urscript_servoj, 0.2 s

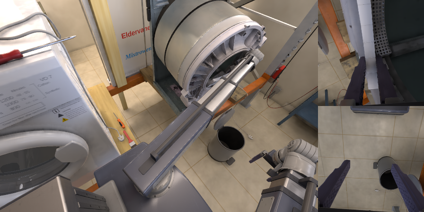R joints -15 29 2 0 -90 17, 469 -61 906, 0 0 -100, 5 100 0, 80. L joints 12 177 180 -22 -73 -17, 842 427 933, 21 41 -89, 9 89 44, 18. Torso joints 655. Camera 2 62 1597, 34 50 -80, 83 -56 0
servoj([-0.2554, 0.029, 0.002, -0.0022, -1.5700, 0.3032]) # right
rq_move(0) # right
servoj([0.2105, 0.177, 0.180, -0.3854, -1.2697, -0.2920]) # left
rq_move(198) # left
set_torso([0.655])

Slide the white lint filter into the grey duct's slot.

servoj([0.2148, 0.178, 0.180, -0.4273, -1.2622, -0.2936]) # left
rq_move(208) # left
